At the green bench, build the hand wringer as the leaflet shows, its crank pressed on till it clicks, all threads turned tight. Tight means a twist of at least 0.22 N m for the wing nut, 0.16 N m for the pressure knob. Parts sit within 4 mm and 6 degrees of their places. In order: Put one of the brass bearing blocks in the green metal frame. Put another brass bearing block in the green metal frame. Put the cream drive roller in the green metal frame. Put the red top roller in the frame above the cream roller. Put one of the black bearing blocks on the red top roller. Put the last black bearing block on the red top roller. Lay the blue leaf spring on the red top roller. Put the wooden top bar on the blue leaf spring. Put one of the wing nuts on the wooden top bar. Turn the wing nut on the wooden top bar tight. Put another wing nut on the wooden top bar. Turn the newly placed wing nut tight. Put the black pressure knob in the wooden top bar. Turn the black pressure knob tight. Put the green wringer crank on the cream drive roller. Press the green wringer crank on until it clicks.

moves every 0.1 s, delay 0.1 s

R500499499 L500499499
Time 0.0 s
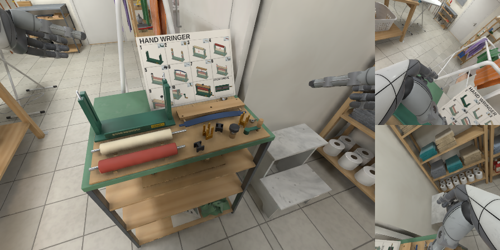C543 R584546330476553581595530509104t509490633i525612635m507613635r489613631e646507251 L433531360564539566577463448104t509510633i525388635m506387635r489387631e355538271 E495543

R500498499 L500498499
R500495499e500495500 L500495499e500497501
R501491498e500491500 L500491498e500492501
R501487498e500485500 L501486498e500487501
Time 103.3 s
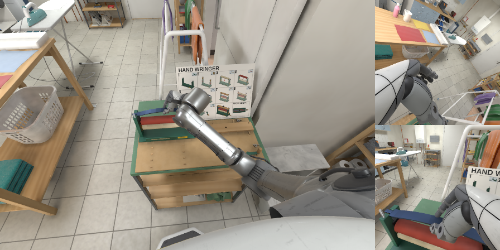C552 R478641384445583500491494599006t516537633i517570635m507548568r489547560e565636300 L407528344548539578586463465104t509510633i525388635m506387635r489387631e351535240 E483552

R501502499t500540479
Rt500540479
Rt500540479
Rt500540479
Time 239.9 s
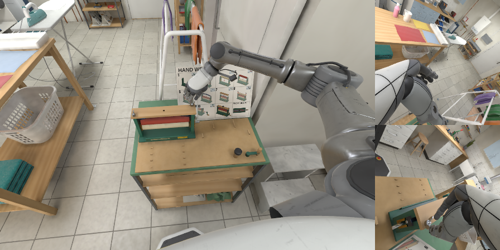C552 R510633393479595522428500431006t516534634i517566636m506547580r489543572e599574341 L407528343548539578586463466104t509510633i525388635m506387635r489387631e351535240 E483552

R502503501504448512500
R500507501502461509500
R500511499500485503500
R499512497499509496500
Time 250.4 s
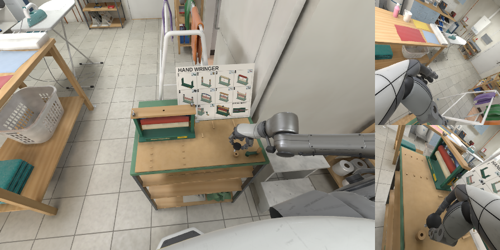C551 R557659349500600500414500551017t515529634i517575635m507548568r489546560e644569295 L407528344548539578586463466104t509510633i525388635m506387635r489387631e350535241 E483552

R459478498499480500500t501516496
R457478499499480500500t501516496
R457478503500479500500t501515496
R457479507500479500500t501516496
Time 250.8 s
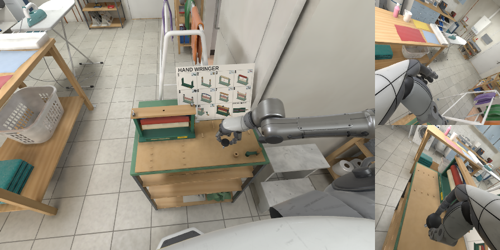C552 R540650349501600500403500525017t515529634i517575635m507548568r489547560e636567310 L407528344548539578586463466104t509510633i525388635m506387635r489387631e350535240 E483552

R457479513499479500500t501516496
R456478516499479501500t501516496
R456478517499480501500t501516496
R457478517500480500500t501516496
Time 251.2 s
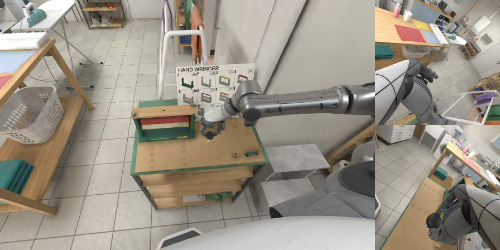C552 R523642354500600500400500495017t515529634i517575635m507548568r489547560e623566326 L407528344548539578586463466104t509510633i525388635m506387635r489387631e350535240 E483552

R457478517500480500500t501516496
R457478519500480500500t501516496
R457479524500480500500t501516496
R457480528500480500500t501516496
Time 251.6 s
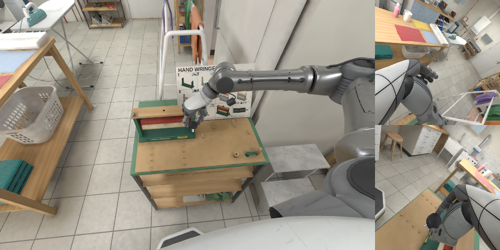C552 R508635361500600500404500470017t515529634i517575635m507548568r489547560e609566337 L407528344548539578586463466104t509510633i525388635m506387635r489387631e351535240 E483552

R457480532500481500500t501516496
R457480534500481500500t501516496
R459482533501482499500t501516496
R463485530501484499500t501516496
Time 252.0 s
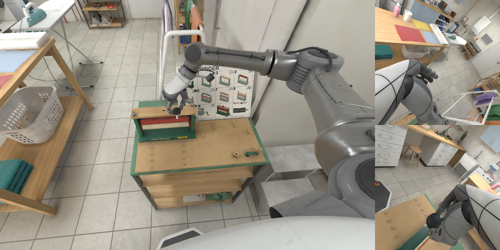C552 R488626376500600499419499442017t515529634i517575635m507548568r489547560e577566350 L407528343548539578586463466104t509510633i525388635m506387635r489387631e351535240 E483552

R472493523501488500500t501516496e443494509
R483502514501491500500t501516496
R494507507t500516496
R500507502t500516496
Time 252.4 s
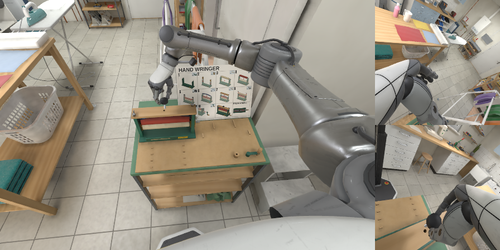C552 R478624384500600499429499430017t515529634i517575635m507548568r489547560e563564353 L407528343548539578586463466104t509510633i525388635m506387635r489387631e351535239 E483552

R502505500t500516496
Rt500516496
Rt500516496
Rt500516496
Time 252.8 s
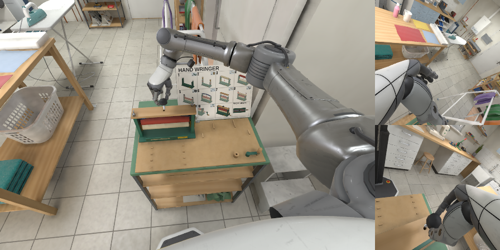C552 R477627385500600500429500429017t515529634i517575635m507548568r489547560e560566353 L407528343548539578586463465104t509510633i525388635m506387635r489387631e351535239 E483552

Rt500516496
Rt500516496
R503499499t500516496
R504499500t500516496
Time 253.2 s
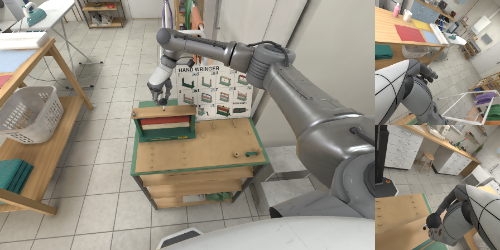C552 R477627385500600500429500429017t515529634i517575635m507548568r489547560e560566353 L407528343548539578586463465104t509510633i525388635m506387635r489387631e351535239 E483552

Rt500516496
Rt500516496
Rt500516496
Rt500516496
R501499498t500516496
R501500498501500501500t500516496
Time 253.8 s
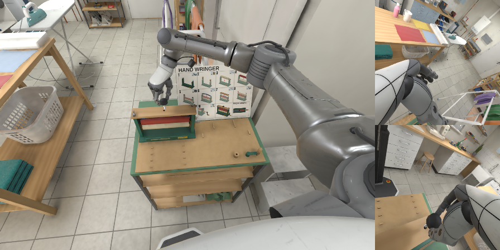C552 R477627385500600500429500429017t515529634i517575635m507548568r489547560e561566353 L407528343548539578586463465104t509510633i525388635m506387635r489387631e351535239 E483552

R500502498502500501500t500516496
R500504498504500502500t500516496
R499505498504500502500t500516496
R500506498503500502500t500516496
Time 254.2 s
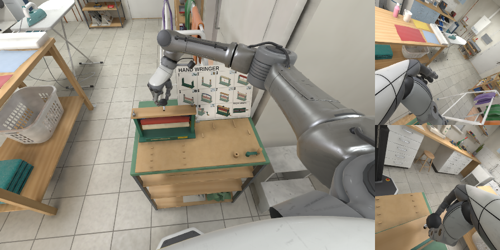C552 R476628385499600504429502429017t515529634i517575635m507548568r489547560e562567352 L407528343548539578586463465104t509510633i525388635m506387635r489387631e351535239 E483552

R501507499t500516496
R502507499501500501500t500516496
R501507499t500516496
R501506499t500516496
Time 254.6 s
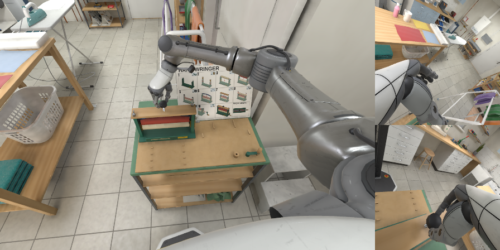C552 R476631385497600506429502429017t515529634i517575635m507548568r489547560e563568352 L407528343548539578586463465104t509510633i525388635m506387635r489387631e351535239 E483552

R502505499t500516496
R502503499t500516496
R501502499t500516496
Rt500516496
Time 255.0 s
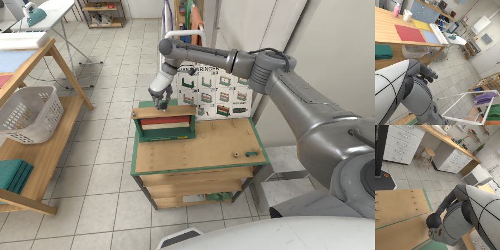C552 R476634385497600506429502429017t515529634i517575635m507548568r489547560e563570352 L407528343548539578586463465104t509510633i525388635m506387635r489387631e351535239 E483552

Rt500516496
Rt500516496
Rt500516496
R502500498500504500500t500516496
R502500499500512500500t500516496
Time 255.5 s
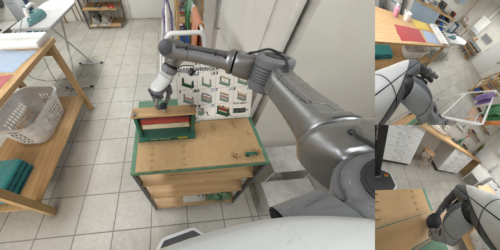C552 R476634385497600506429502429017t515529634i517575635m507548568r489547560e562570352 L407528343548539578586463465104t509510633i525388635m506387635r489387631e351535239 E483552

R502500499500519500500t500516496
R502500499500521500500t500516496e516499499
R502500499500521501500t500516496
R502500500500521501500t500516496
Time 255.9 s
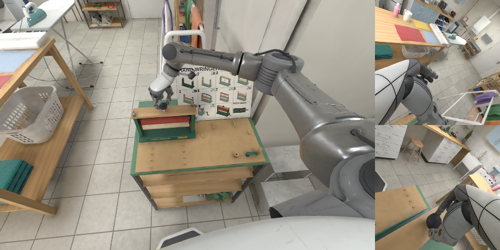C552 R476634385499600506414503449017t515528634i517574635m507548568r489547560e570569351 L407528343548539578586463465104t509510633i525388635m506387635r489387631e351535240 E483552

R502500500500521501500t500516496
R501500499500521500500t500516496
R502500500501522500500t500516496
R502500500501521501500t500516496
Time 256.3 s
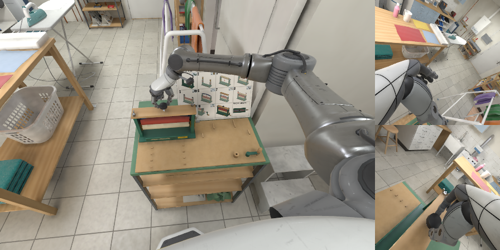C552 R476634385501600506404503473017t515528634i517574635m507548568r489547560e575569350 L407528343548539578586463465104t509510633i525388635m506387635r489387631e351535240 E483552

R502500500500521501500t500516496
R502500500500521501500t500516496e507502498
R502500500500522500500t500516496
R502500500501522500500t500516496
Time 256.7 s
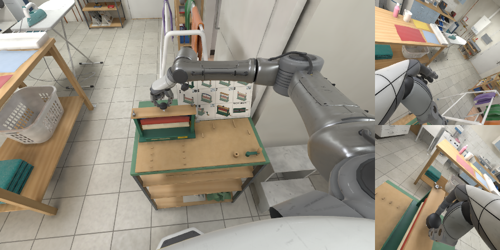C552 R476634386503600506400502506017t515529634i517575635m507548568r489547560e581570349 L407528343548539578586463465104t509510633i525388635m506387635r489387631e351535240 E483552

R502500500501521500500t500516496
R502500500501521501500t500516496
R502500501500521501500t500516496
R502500501500521500500t500516496
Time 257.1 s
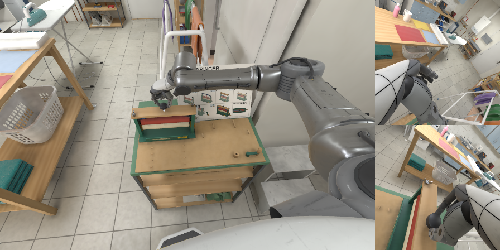C552 R477634386504600505405502532017t515528634i517574635m507548568r489547560e582574348 L407528343548539578586463465104t509510633i525388635m506387635r489387631e351535240 E483552

R502500501501521500500t500516496
R502500501501521500500t500516496
R502500501501517500500t500516496i501485496
Rt500516496
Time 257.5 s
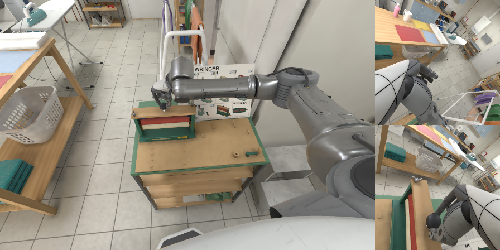C552 R477634386505600503420502560017t515528634i517574635m507548568r489547560e581581346 L407528344548539578586463465104t509510633i525388635m506387635r489387631e351535240 E483552

Rt500517495
R502500501500501500500t500517495
Rt500517495
Rt500517496
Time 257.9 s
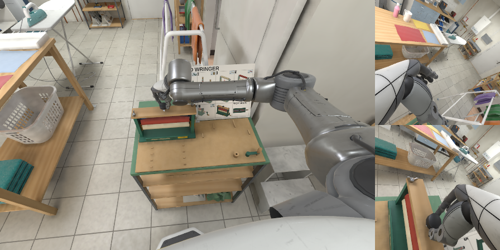C552 R477634386506600503423502564017t515528634i517574635m507548568r489547560e580581346 L407528344548539578586463465104t509510633i525388635m506387635r489387631e351535240 E483552

R501499500t500517496
Rt500517496
Rt501517495
Rt501517495
Rt500510498i501491498
R502499500t500502500i500498500
Rt500499500i500501500
hold
Rt500499500i500501500
Ri500501500
